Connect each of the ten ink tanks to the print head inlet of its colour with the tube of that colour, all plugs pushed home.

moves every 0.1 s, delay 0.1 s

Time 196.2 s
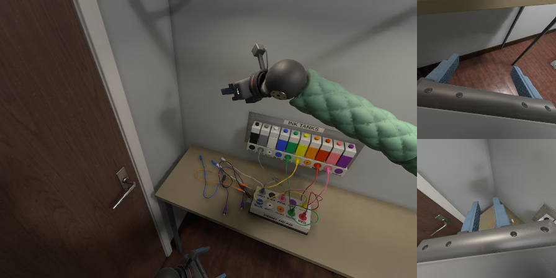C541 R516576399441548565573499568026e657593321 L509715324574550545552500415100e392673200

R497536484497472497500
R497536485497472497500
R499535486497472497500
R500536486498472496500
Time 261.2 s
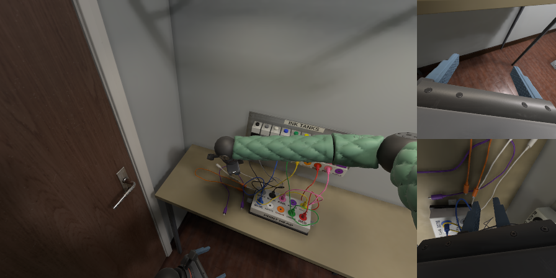C541 R533675405530593520503478598025e626590346 L509715324574550545552500415100e392673199

R486499498488525506500e479505510
R487498498490521504500e482504508
R488496498492516503500e485504506
R492497498494512502500e488503505
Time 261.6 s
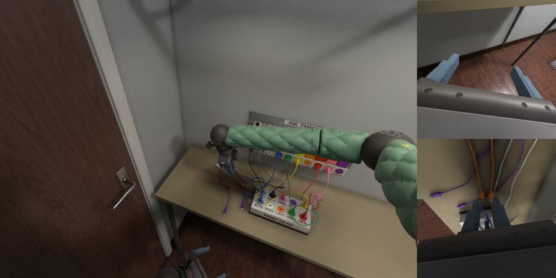C541 R528675405526596497534494594025e621591349 L509714324574550545552500415100e392673199

R496498498497506501500
R499498498499502501500
R500498499
R500498499500500500500
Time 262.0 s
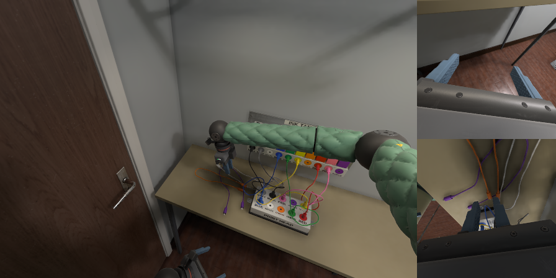C541 R525675405523597488545500590025e619592350 L509714324574550545552500415100e393673199

hold
R500500496
R497504489
R495507480499500498500
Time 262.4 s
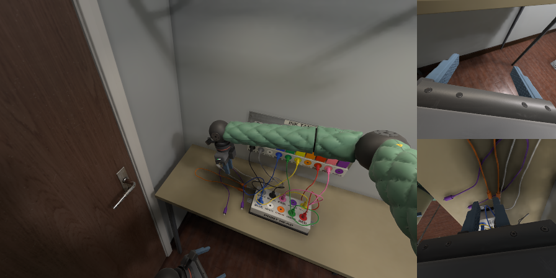C541 R525675404523597488545500589025e619592349 L509714324574550545552500415100e392673199

R493507469498500495500
R495508465497500493500
R503515471496500491500
R512519485495500490500e487506504
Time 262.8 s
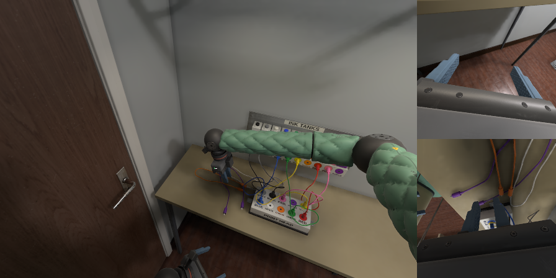C541 R523679392530594485545500590025e617596349 L509714324574550545552500415100e392673199

R517518506495500490500
R519514520496500491500
R517511522496500493500
R513507518497500494500
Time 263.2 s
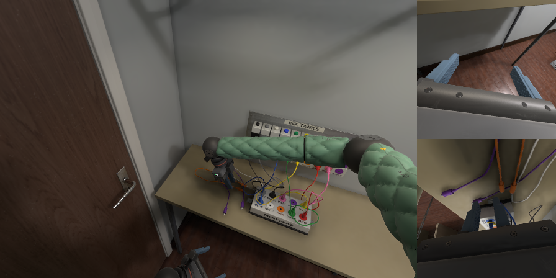C541 R530687395543588479545500589025e611597352 L509714324574550545552500415100e393673199

R508505512499500496500
R505503507500500498500
R502501502500500499500
R501499500
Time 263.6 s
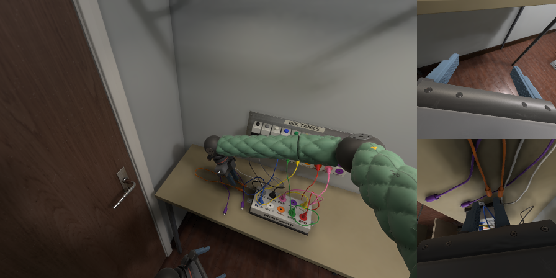C541 R533690400547585476545500589025e608597352 L509714324574550545552500415100e393673198

hold
hold
R505503496500499500500
R510507494500498500500
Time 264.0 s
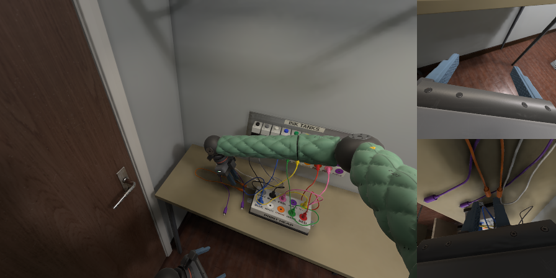C541 R534690400548585476544500590025e609597352 L509714324574550545552500415100e393673199

R514512492500498500500
R513514493500498500500
R511515494
R507514496501499500500e499505498
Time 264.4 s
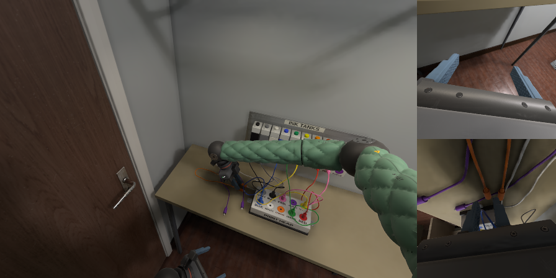C541 R539696397548585478542500591025e612600350 L509714324574550545552500415100e392673199

R505512497e497503500
R502508498
R501505499
R500502499
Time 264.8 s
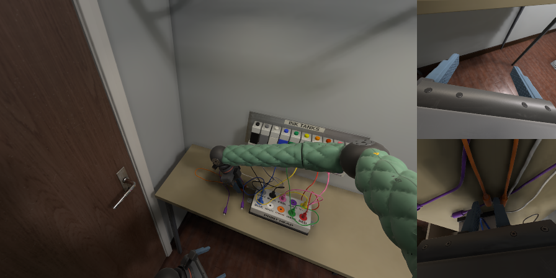C541 R540701397549585478542499591025e612601350 L509714324574550545552500415100e393673199

R500500498
R500499498
R501499499500500500474
hold
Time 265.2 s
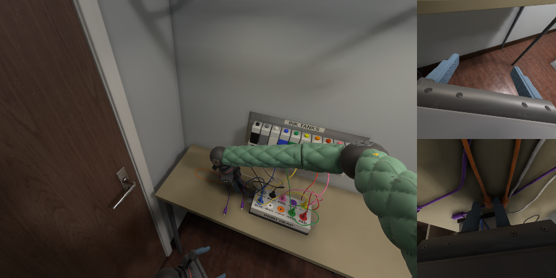C541 R540701397549585478542499591022e612601350 L509714324574550545552500415100e392673199

hold
hold
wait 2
R494489501
R488477504500499501500
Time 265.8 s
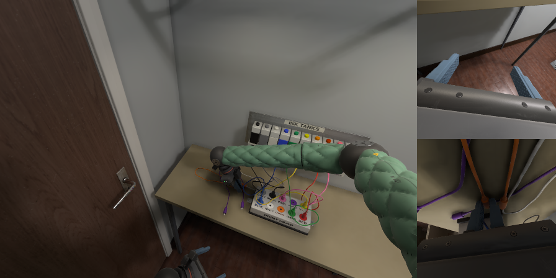C541 R540701397549585478542499591012e611601350 L509714324574550545552500415100e392673199

R481464509500496501500
R478457513500492500500
R482450514500487499500e486472515
R489446513500482499500e494465513
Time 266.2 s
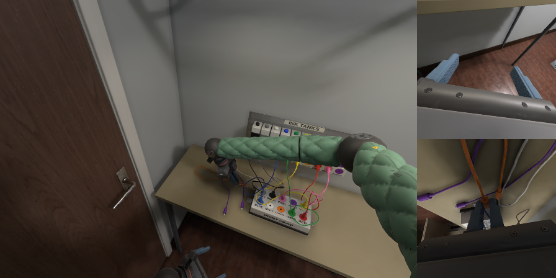C541 R532686401550585482534500594012e608592354 L509714324574550545552500415100e392673199

R494444514500477500500e500461511
R494446515499473500500e501462509
R491445517499471500500e498461509
R488445518500471500500e499460507
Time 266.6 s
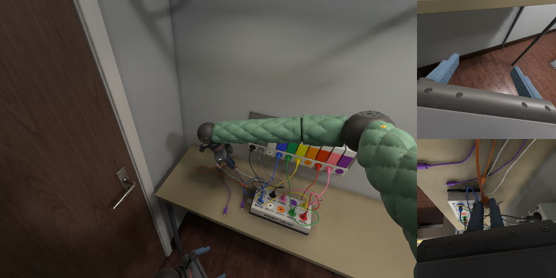C541 R529663408553585501498500600013e609574358 L509714324574550545552500415100e393673199

R486446517500472500500e498461506
R485446517500472500500e499463504
R484445517500471500500e499462503
R484445517501471500500e501463501
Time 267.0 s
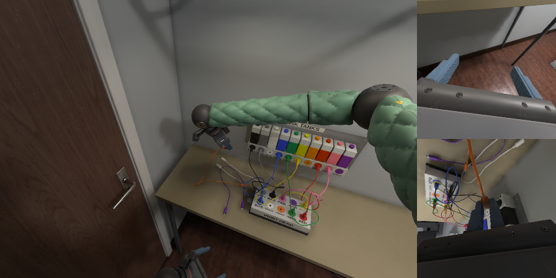C541 R523641416548585522457500590013e610557360 L509715324574550545552500415100e393673199

R483445515501471499500e503466499
R482443514502471499500e502463498
R482447512502472498500
R482445511504471497500
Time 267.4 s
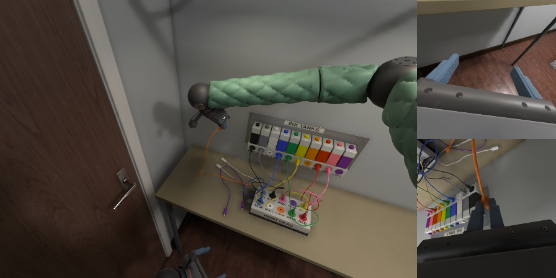C541 R515618423536583542424500564013e611541359 L509715324574550545552500415100e393673199

R483443509505471497500
R484445506506471498500
R486450504507470499500
R488455502507471499500e520480487
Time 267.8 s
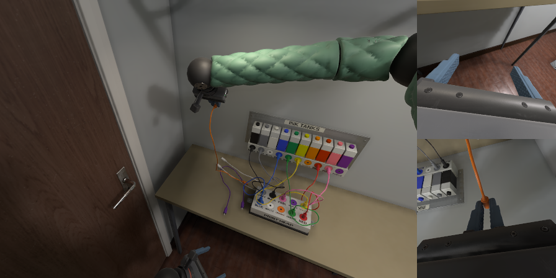C541 R507595427517578560404501527013e617529354 L509714324574550545552500415100e393673199

R488448500507471500500e522479485
R488441498507471500500e524480483
R489450496506470501500
R489464495505471502500
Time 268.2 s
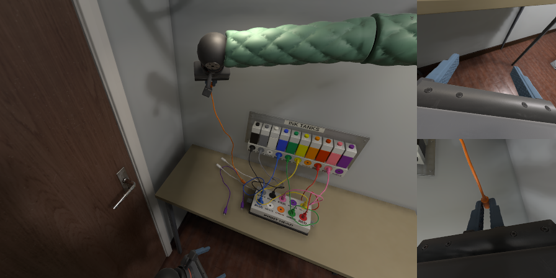C541 R502573427490572569401501485013e627520347 L509714324574550545552500415100e392673199

R490469495504473502500
R492471495503476502500
R493474496502480501500
R495478496501484501500
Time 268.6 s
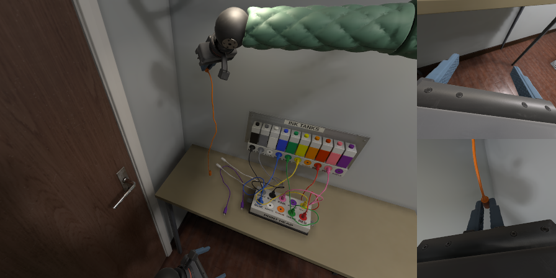C541 R498562426465568565412501452013e634520343 L509714324574550545552500415100e392673199

R495484495500489501500
R497489496500493500500e501499499
R498494498500496500500e500499500
hold
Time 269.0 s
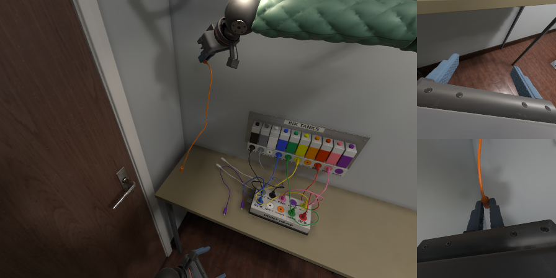C541 R496555424453567558423500437013e637519341 L509714324574550545552500415100e392673199

hold
hold
R500498498
R499499500
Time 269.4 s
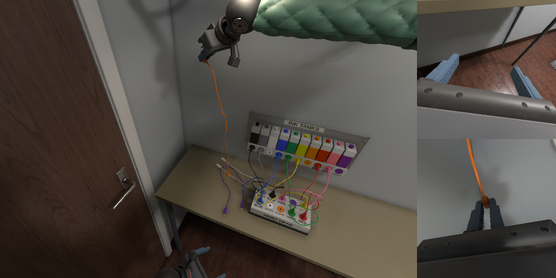C541 R496555424453567557423500436013e637519341 L509714324574550545552500415100e392673199

R494503509
R490510519499502499500
R494526521497505497500
R501541518496508496500
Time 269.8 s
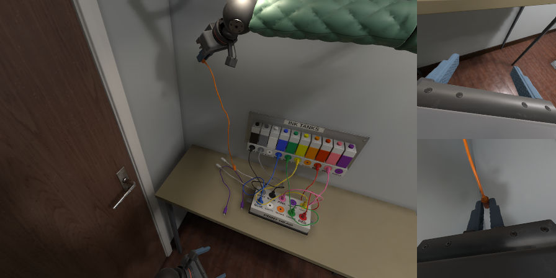C541 R494558430454568557422500438013e631521345 L509714324574550545552500415100e392673199

R515549505495510496500e495515507
R527553492494512496500e504515501
R535551483494512496500e513517496
R538549480494512496500e514519495
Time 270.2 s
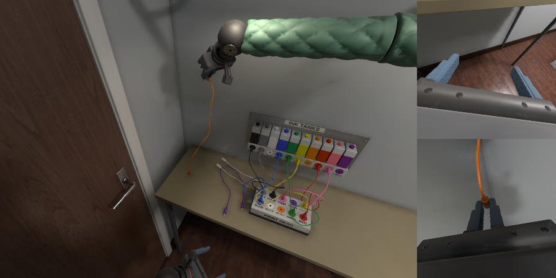C541 R502580431467575557413500450013e634527345 L509714323574550545552500415100e393673198

R541547479494512497500e518520492
R541547478494512498500e519518490
R543545478494512498500e520517488
R544542477494512498500e522520486
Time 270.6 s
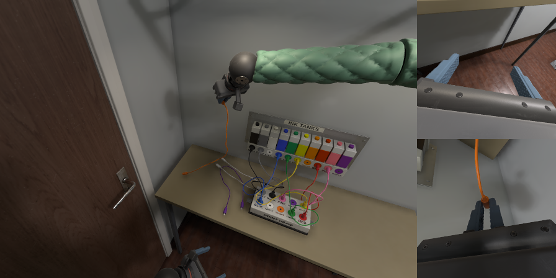C541 R519601423480581555406500466013e643534340 L509714324574550545552500415100e392673199

R545540476495512498500e524522484
R546538476497512499500e524521482
R547537476498512499500e526520479
R547535477499512499500e526521477
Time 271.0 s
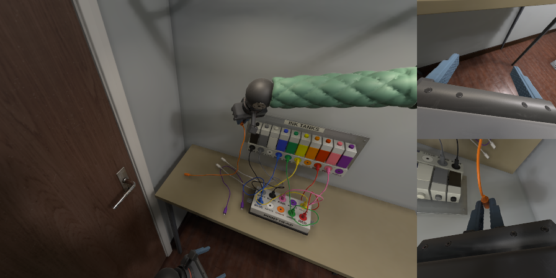C541 R538618414491584553401500483013e655542331 L509715324574550545552500415100e392673199

R548535477500512500500e527521474
R548533478500512500500e526519473
R550531479500512500500e524518472
R551531479500512499500e525517471
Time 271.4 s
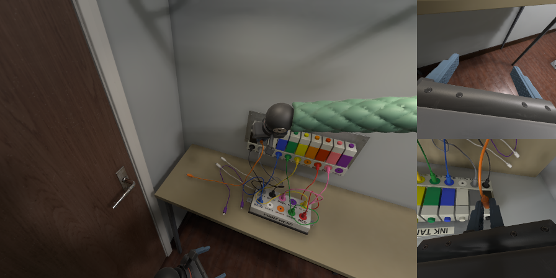C541 R559633404501585553400500501013e667550318 L508714324574550545552500415100e392673199

R551529480500512499500e522516470
R552529481500512500500e522514468
R553529482500512500500
R553527486500512500500
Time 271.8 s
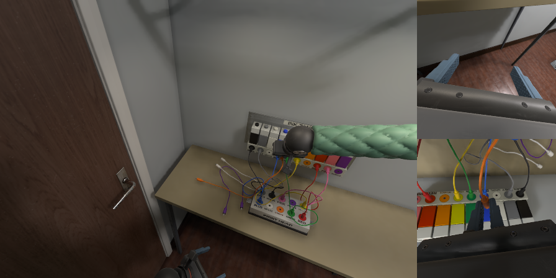C541 R582647397510585552402500519013e677557304 L508715324574550545552500415100e391673200

R550527491500511499500
R545525497500510499500
R535521504500508500500
R525517509500506500500
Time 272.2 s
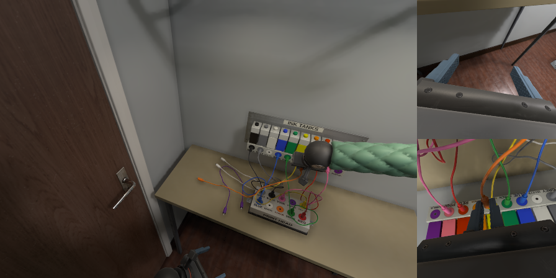C541 R600657394518585550405500532013e681560296 L508715325574550545552500415100e391673200

R515512510500505499500e496502508
R507506509
R502501505
R500499500500501500500
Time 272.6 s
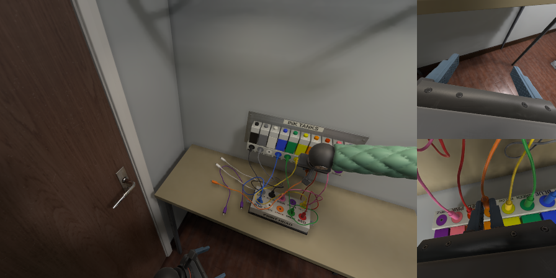C541 R608663398522585549408501539013e681561296 L508714324574550545552500415100e391673200

hold
hold
hold
hold
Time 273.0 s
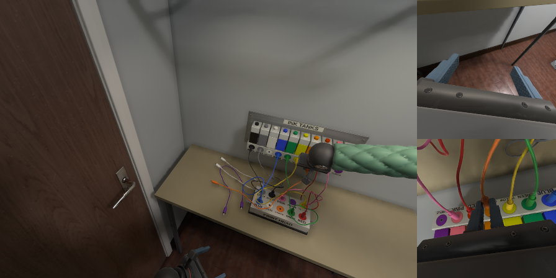C541 R609663399522585548408501540013e681561297 L508714324574550545552500415100e391673200

R498498499
R497497499
hold
hold
hold
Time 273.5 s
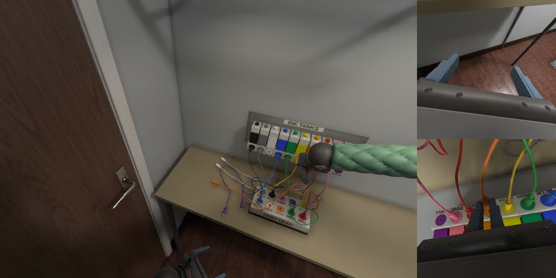C541 R608663399522585548408501540013e681561297 L508714324574550545552500415100e391673200

R501499505499499501500
R503500510
R503500510499499501500
R502499507
